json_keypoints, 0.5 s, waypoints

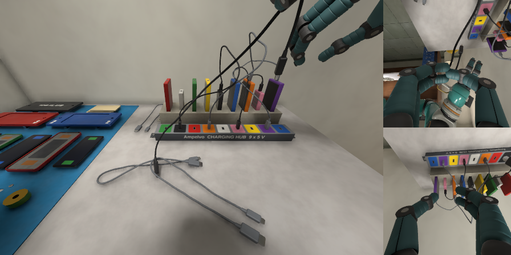R 472 -225 246, 58 -1 -82, 1 100 0, 32, tips 0 -25 146, 12 24 147, -12 24 147. L 377 -106 298, 1 -65 -76, 99 -9 9, 0, tips 0 6 130, 12 -4 131, -12 -4 131. Base. Head 0 33. Camera 197 0 261, 84 0 -54, 0 -100 0
{"right": {"points": [402.9, -223.8, 343.5, 471.9, -250.8, 245.5, 472.6, -198.8, 245.5], "thumb": [0.0, -25.3, 145.7], "index": [11.5, 23.9, 146.7], "middle": [-11.5, 23.7, 146.8]}, "left": {"points": [376.6, -27.9, 388.8, 387.2, -107.0, 298.7, 367.4, -105.1, 296.9], "thumb": [0.0, 6.3, 129.7], "index": [11.5, -3.8, 130.7], "middle": [-11.5, -3.5, 130.6]}, "base": [0.0, 0.0, 0.000], "head": [-0.001, 0.576]}

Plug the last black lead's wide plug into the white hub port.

{"right": {"points": [401.9, -279.4, 343.5, 470.9, -306.2, 245.6, 471.6, -254.5, 245.6], "thumb": [0.0, -25.1, 146.0], "index": [11.5, 23.0, 146.3], "middle": [-11.5, 23.8, 146.9]}, "left": {"points": [377.3, -63.9, 422.9, 387.9, -143.0, 332.7, 368.0, -141.2, 331.0], "thumb": [0.0, -0.8, 125.0], "index": [11.5, 2.5, 127.3], "middle": [-11.5, 2.2, 127.3]}, "base": [0.0, -0.1, 0.000], "head": [-0.002, 0.575]}
